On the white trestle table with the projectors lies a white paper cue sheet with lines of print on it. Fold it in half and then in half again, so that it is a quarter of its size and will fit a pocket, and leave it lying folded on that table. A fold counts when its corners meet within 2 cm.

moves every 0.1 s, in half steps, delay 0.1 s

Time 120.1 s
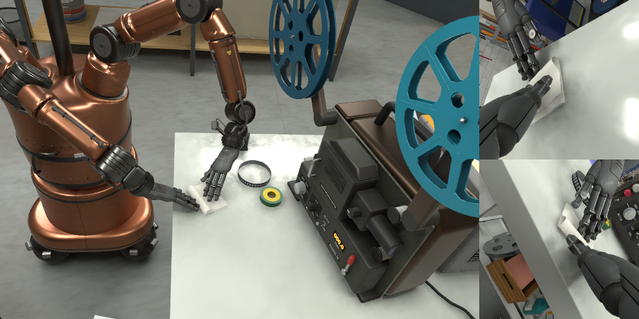C542 R473706416503599488596500528025t547587562i523621581m503629586r486622581e386638450 L511705447517599497547495588025t547413563i522380582m503370585r485379582e486596500

Rm500498502
Rm500498501 Li500499500
Rm501500499 Lm502503503
Rm501501498 L497500497m502502503
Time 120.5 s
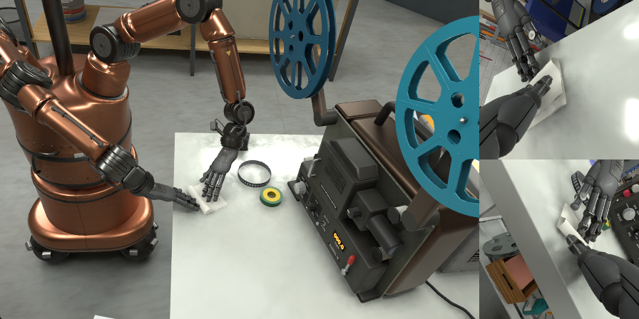C542 R473706416503599488596500528025t547587562i523621581m503628587r486622581e386638450 L511705447517599497547495588025t547413563i523380581m503371585r485379582e486596499

L491500495
Rm501501499 L489502494m503502503
L489502494
Lm503501502
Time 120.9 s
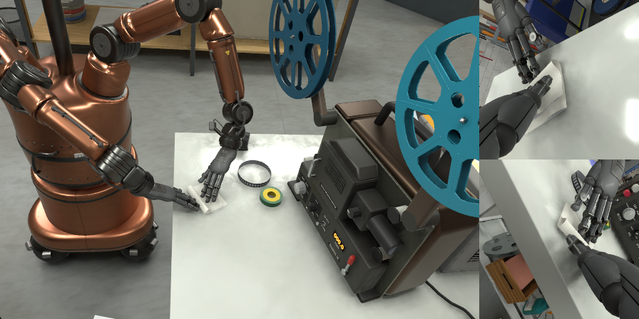C542 R473706416503599488596500528025t547587562i523621581m503628585r486622581e386638450 L509705446517599497546495588024t547413563i523379581m503372586r485379582e485596499

Rm501501499 L497504499
Lm504500501
hold
Lm503501500
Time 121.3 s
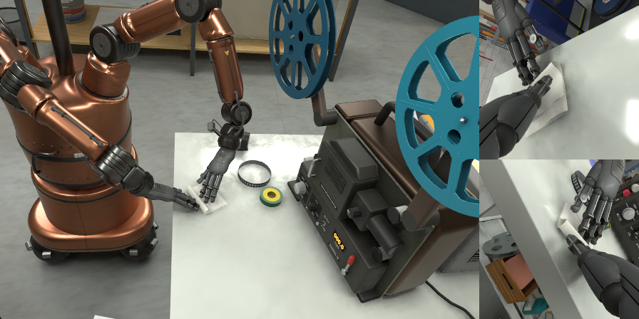C542 R473706416503599488596500528025t547587562i523621581m503629585r486622581e386638450 L509705445517599496546495588025t547413563i523379581m503372587r485379582e485596499

Rm502501499 Lm503499499
L497504499i500500499m503500500
L495502498
L494502496i500500499m503502501
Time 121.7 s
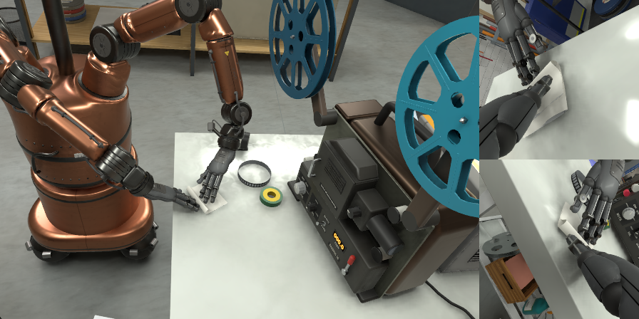C542 R473706416503599488596500528025t547587562i523621581m503629585r486622581e386638450 L509705445517599497546495588025t547413563i523379581m504370585r485379582e485596499

L495502498
L498496501i500500501
L502488504
L507478506m502501501
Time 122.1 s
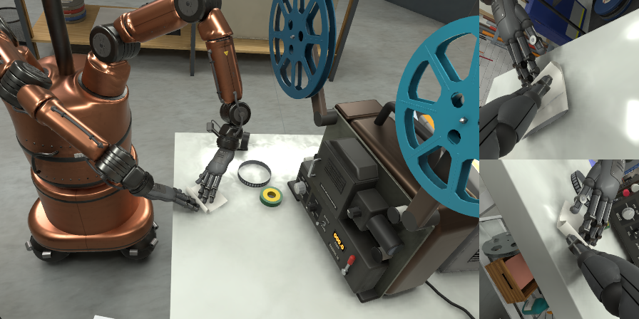C542 R473706416503599488596500528025t547587562i523621581m504629585r486622581e386638450 L508704445517599497546495588025t547413563i523379581m504372586r485379582e485595499

L513468510i500501500e490482513
Rm499500501 L518460517500498500500i500499498m499499500
L517452526501494502500i500500499m498499500
R500494500m499499501 L515446533502492504500m498499499
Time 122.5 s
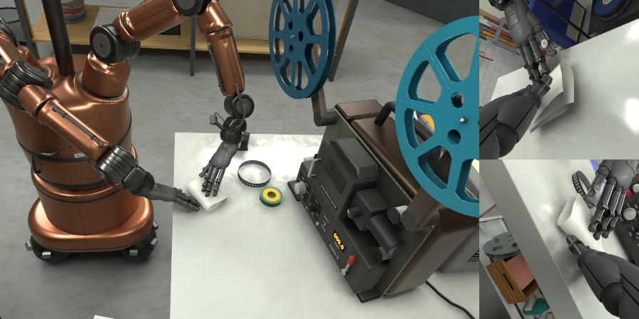C542 R473706416503599488596500528026t547587562i523621581m505630584r486622581e386638450 L511698447517599497546495589024t547413563i523380581m506372586r485379582e482592501

R500490500m499500500 L516444539502492504500
R500486500 L518442544500490504500
R500480500m500499500 L519442546500490504500
R497472499m500499500 L514456535500494504500
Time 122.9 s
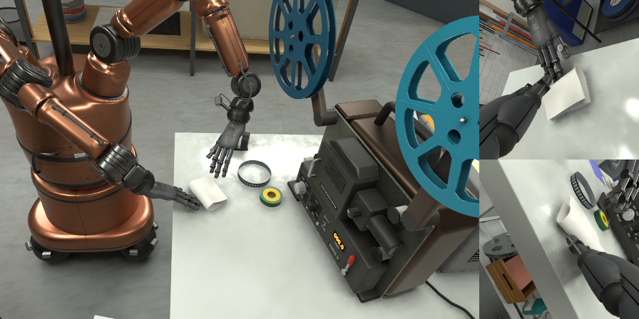C542 R473704416503599488596501528026t547587562i523621581m504630585r486622581e386637450 L514686455514599499540495591025t547413563i523380581m504371585r485379582e477584507

R492464497500504500500m500499500 L507478517
R486454493500508500500
R482444492500512500500 L500500500
R481440495500514500500
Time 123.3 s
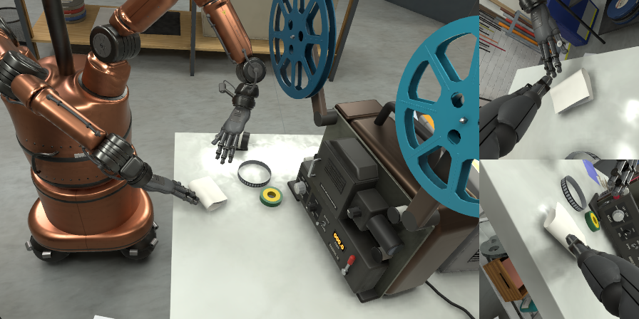C542 R471697415502599488597501525025t547587562i523621581m504628585r486622581e384630449 L516680460512599499538496592025t547413563i523380581m504371585r485379582e475581510

R481438495500516500500
R485452495500512500500
R493478499
R498496501
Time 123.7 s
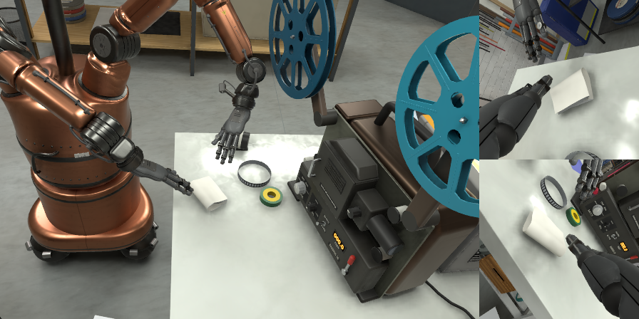C542 R467684414501599488599501515025t547587562i523621581m504628585r486622581e379617449 L516680460512599499538496592025t547413563i523380581m504371585r485379582e475581510

hold
hold
hold
hold
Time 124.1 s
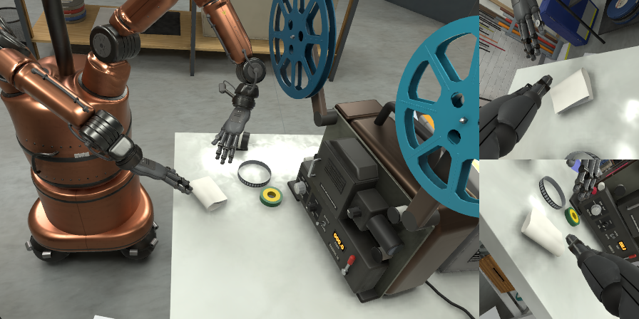C542 R467684414501599488599501515025t547587562i523621581m504628585r486622581e378617449 L516680460512599499538496592025t547413563i523380581m504371585r485379582e475581510

hold
hold
hold
hold
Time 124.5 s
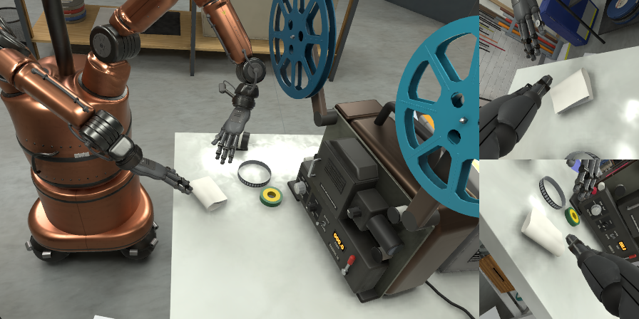C542 R467684414501599488599501515025t547587562i523621581m504628585r486622581e379617449 L516680460512599499538496592025t547413563i523380581m504371585r485379582e475581510

done
